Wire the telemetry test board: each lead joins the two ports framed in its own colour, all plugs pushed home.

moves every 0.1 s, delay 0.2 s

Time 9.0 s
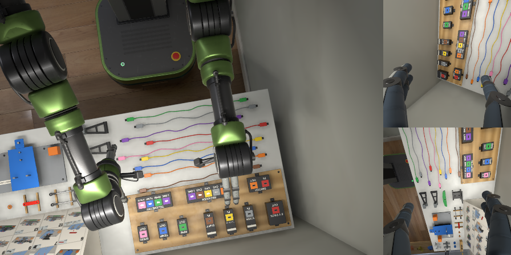C586 R444776242500600500516500401126t500425646i512574647m488574647e417690301 L520775241507588453486548587126t500575645i512426647m488426647e504728338

R498498505 L499499501
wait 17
R498498504t500501500i500499500m500499500 L499499502t500499500i500501500m500501500
R500500502498497498500t500509500i500491500m500491500 L495499503499503501500t500491500i500509500m500509500
R503503500497494495500t500512500i500488500m500488500e498512504 L490499505498506503500t500488500i500512500m500512500
R506506497495489491500t500511500i500489500m500489500 L483499506496511506500t500489500i500511500m500511500
R508509497493486489500t500510499i500490499m500490499 L477499508496515508500t500489500i500511500m500511500
R510510496492484487500t500511500i500489500m500489500 L474498509495518509500t500489500i500511500m500511500
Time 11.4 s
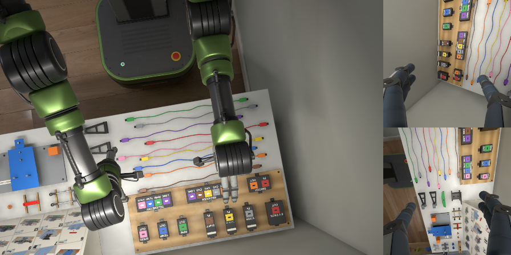C586 R445776241502600499518499402116t500432646i512566647m488566647e417691301 L518775242505588452488548587117t500568646i512434647m488434647e504729339

R510511497491483487500t500511500i500489500m500489500 L472497509495519509500t500489500i500511500m500511500
R510509496491482487500t500512500i500488500m500488500 L472497510494519509500t500489500i500511500m500511500
R509508497491482488500t500511498i500489497m500489497 L472497510494519509500t500489498i500511497m500511497
R508507498492481489500t500511494i500489493m500489493 L472497512494519509500t500489494i500511493m500511493
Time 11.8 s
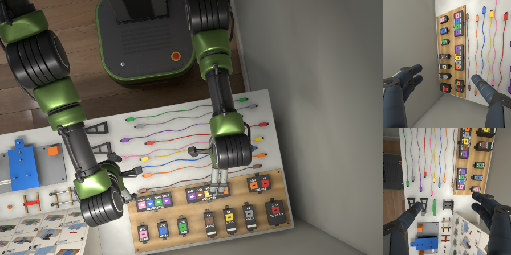C586 R449780239517598493534487407091t500445646i512553647m488553647e415702306 L510775244487584448500552585091t500555646i512447647m488447647e504733343

R508506499492481489500t500512488i500488487m500488487 L473496512494519509500t500488489i500512488m500512488
R507506501492481490500t500512485i500488486m500488486 L473495513494519509500t500487485i500512486m500512486
R506505502491481490500t500511489i500489490m500489490 L474494514493519509500t500489489i500511490m500511490
R505505504491481491500t500511494i500490495m500490495 L474493515493519509500t500489494i500511495m500511495
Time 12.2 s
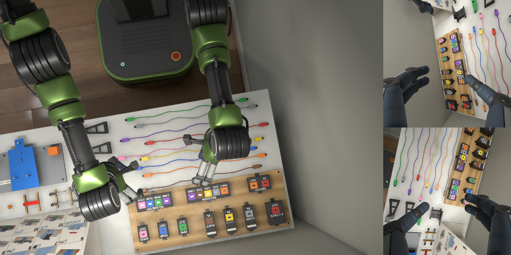C586 R452783237532594489551473418062t500459640i512538640m488538640e414709309 L500774247467578447512559580063t500541641i512461641m488461641e503736347

R505503505491480492500t500510498i500490499m500490499 L474493516492519508500t500490498i500510499m500510499
R504502507491480492500t500508500i500495500m500495500 L475493515492519508500t500488499i500513499m500513499
R503502508491480493500t500505500i500495500m500495500 L475493516492519508500t500496498i500503499m500503499
R501503509492480493500i500498500m500498500 L476492517492518508500t500487493i500509496m500509496
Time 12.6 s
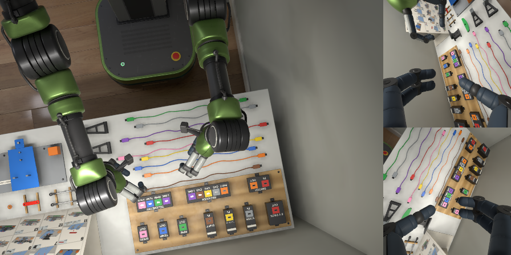C586 R455785237545589489564459435035t500473630i512526631m488526631e411716313 L491772252448570451523567571036t500527630i512474631m488474631e502739351

R501502510492480494500t500506497i500494498m500494498 L476492517491518508500t500495500i500505500m500505500
R499502511491480495500t500503500i500497500m500497500 L476492518491518508500t500490495i500508497m500508497
R498501513491479495500t500507497i500495498m500495498 L477491518491518508500t500502504i500500502m500500502
R497501514491479496500t500499501i500500501m500500501 L478491520491518507500t500496499i500504499m500504499
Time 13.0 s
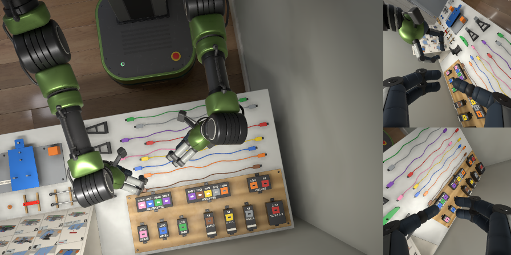C586 R456786240554584492573448456025t500479629i512521630m488521630e409722318 L482769257432560457530576558015t500516626i512483629m488483629e502741355

R497500514491479496500t500499501 L479491520490518507500t500489494i500509496m500509496
R496501515491479497500i500501501m500501501 L479490520489518507500t500502502i500499501m500499501
R494501516491479498500 L480490521489518508500i500497502m500497502
R492500517491479499500 L480491522489517508500
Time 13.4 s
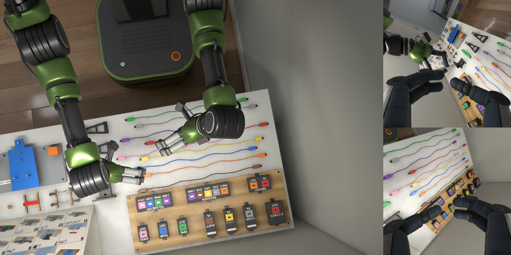C586 R456786244560580498578441480020t500482629i512518630m488518630e407728324 L474766263420549467534584542006t500511626i512488628m488488628e501743358

R491500517491479499500 L481490522489517507500t500504502
R491500518491479500500 L482491522489517507500
R490500519491479500500 L482490522489517507500
R488499519491479501500 L483491522488517507500
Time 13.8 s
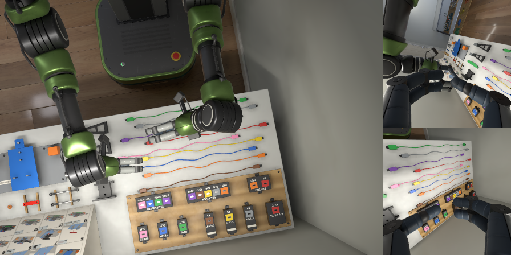C586 R453787249561579505579439506021t500481629i512518631m488518631e404734330 L467763270410538479533591524013t500516629i512486630m488486630e500745362

R487499519491479501500 L484491522488516506500
R486499519491480502500 L487493520490514505500
R485499519491480503500 L490493515492511504500
R484498519490480504500 L494496510
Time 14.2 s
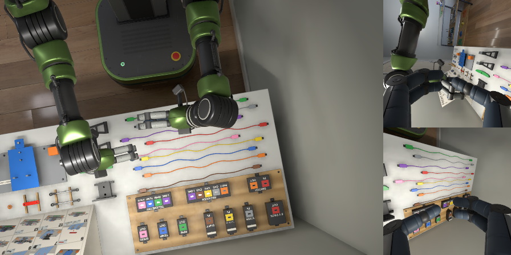C586 R450787255559580511574441532021t500481629i512518631m488518631e402739337 L461760278405530493529595505014t500516629i512485630m488485630e499746365

R483498519490479504500 L497498505498503502500
R482498519491479505500
R481498519491480505500
R481497519491480506500
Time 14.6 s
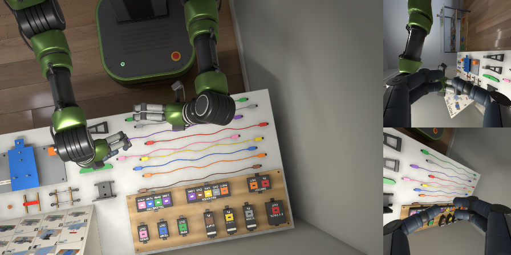C586 R444786261552584515566449555021t500481629i512518631m488518631e399743344 L459758281403526500526596495014t500516629i512485630m488485630e498747366

R480496519491481507500
R479495519491481507500
R478494518491481508500
R477493518490481508500
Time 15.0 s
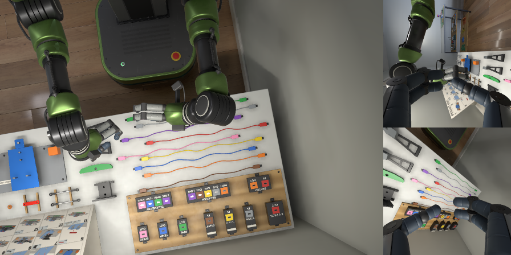C586 R437786268543589517554460574021t500481629i512518631m488518631e396747352 L459758281403525500525597495014t500516629i512485630m488485630e499747366

R477492517490481509500
R476492517491481510500
R476491516491482511500
R475489516491482511500
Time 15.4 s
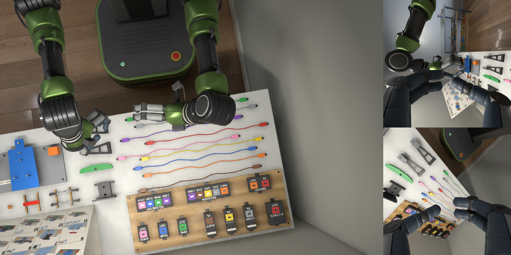C586 R430784273530594515538474588021t500481629i512518631m488518631e393750360 L459758281403525500525597495014t500516629i512485630m488485630e499747366

R475488516491482511500
R474486516491483512500
R475486515491484512500
R478487513492486511500
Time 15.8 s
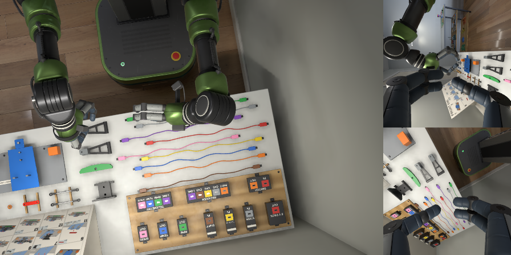C586 R421781278516598509521488597021t500481629i512518631m488518631e391752368 L459758281403525500525597495014t500516629i512485630m488485630e499747366

R483490510494489508500
R490494506496493505500
R495497503
hold
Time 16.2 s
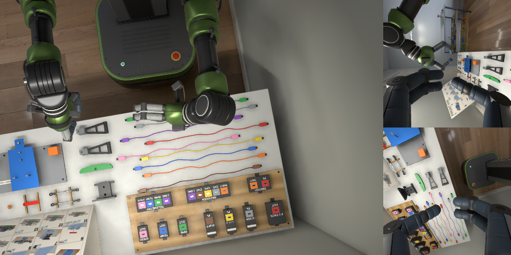C586 R413777282502600501505499600021t500481629i512518631m488518631e388753375 L459758282403525500525597495014t500516629i512485630m488485630e499747366

hold
hold
hold
hold
R500499502
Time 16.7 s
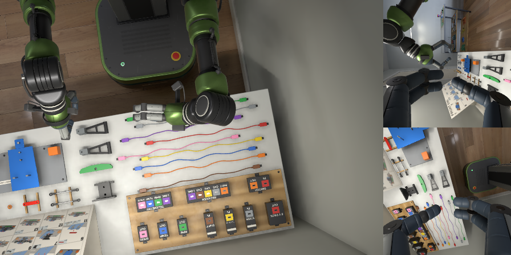C586 R411776282500600499502501600021t500481629i512518631m488518631e388753377 L459758281403525500525597495014t500516629i512485630m488485630e499747366

R500499503 L499498503
hold
hold
hold
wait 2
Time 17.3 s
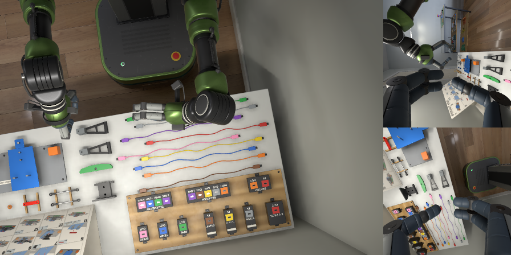C586 R411776283500600500502500600021t500481629i512518631m488518631e388753377 L458758282403525500525597495014t500516629i512485630m488485630e498747366

B506504500
B515510501
B526518502
B536524503
B545530503
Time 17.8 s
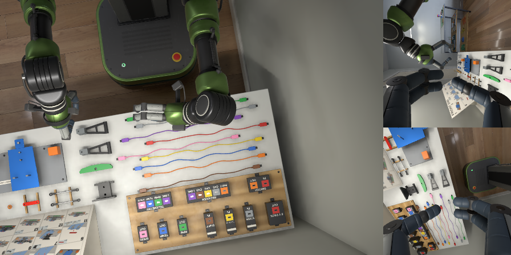C586 R413775282501600499502501600021t500481629i512518631m488518631e390753375 L460757281403526500526597495014t500516629i512485630m488485630e501747364

B550533504
B552535504
B553535504
B551534503
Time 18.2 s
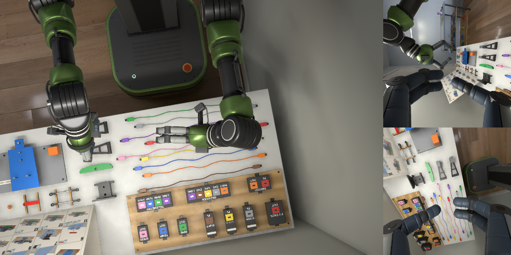C586 R429776265500600499501501600021t500481629i512518631m488518631e404753359 L476758264403525499525597496014t500516629i512485630m488485630e515747349

B546531503
B539527503
B531521502
B521514502
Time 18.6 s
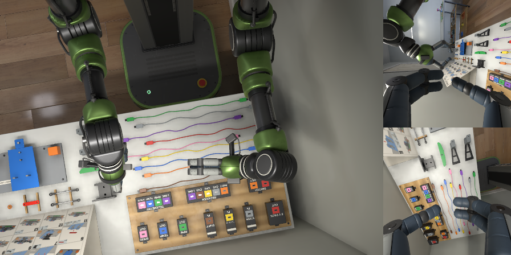C586 R449776246500600500500500600021t500481629i512518631m488518631e422753340 L496758246403525498525597496014t500516629i512485630m488485630e533747331

B510506501
hold
hold
hold
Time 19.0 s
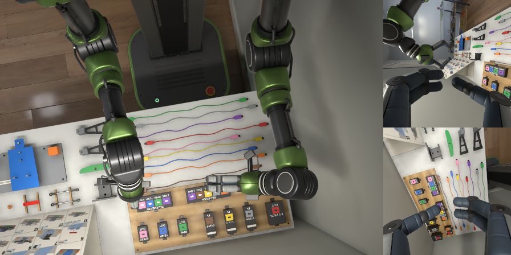C586 R458776237500600500499500600021t500481629i512518631m488518631e431753332 L505758237403525498525597496014t500516629i512485630m488485630e542747324

hold
hold
hold
hold
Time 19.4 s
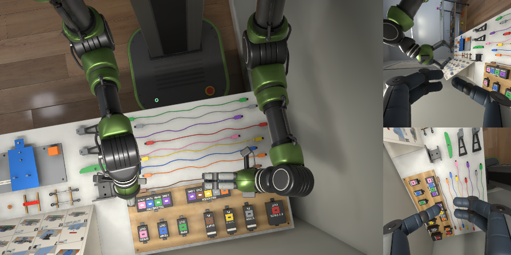C586 R456776239500600499499501600021t500481629i512518631m488518631e430753331 L503758239403526498526597496014t500516629i512485630m488485630e541747323

hold
hold
hold
hold
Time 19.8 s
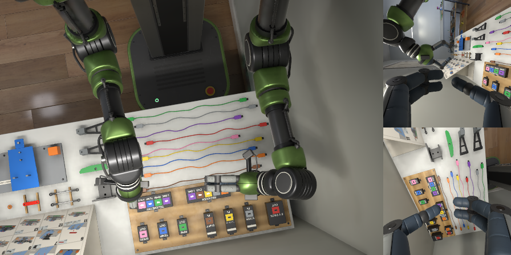C586 R457776237500600500499500600021t500481629i512518631m488518631e431753331 L504758237403525498525597496014t500516629i512485630m488485630e542747323

hold
L501501500
R500503501e500504499 L500504501e500504499
R500509502e500510499 L500509502e500509499
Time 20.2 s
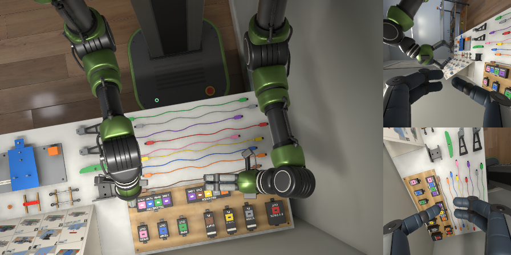C586 R457776238500600499499501600021t500481629i512518631m488518631e431753331 L504758238403525498525597496014t500516629i512485630m488485630e542747323

R499516502e500517499 L499515502e500516499
R500522502e500522499 L499521502e500522499
R500528501e500525500 L500527501e500525499
R500532501e500527501 L500532501e500526500
